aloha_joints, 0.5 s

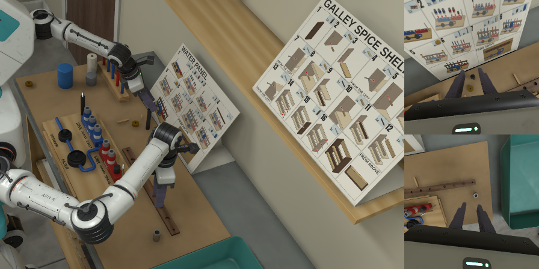R joints 115 62 -100 94 -77 102 -131, 456 -367 203, -1 0 -100, -29 -96 1, 33. L joints 98 24 -95 80 77 -67 46, 649 79 143, 48 -13 -87, -25 -97 0, 41. Torso joints 366. Base. Camera -77 -1211 1452, 44 57 -69, 87 -48 15
[1.710, 0.415, -1.664, 1.393, 1.342, -1.173, 0.795, 0.32, 2.013, 1.081, -1.745, 1.641, -1.350, 1.780, -2.280, 0.26, 0.366, 0.000, 0.000, 0.000]

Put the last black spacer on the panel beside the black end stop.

[1.676, 0.421, -1.677, 1.410, 1.305, -1.145, 0.818, 0.32, 2.013, 1.082, -1.745, 1.641, -1.350, 1.780, -2.280, 0.26, 0.366, 0.000, 0.000, 0.000]
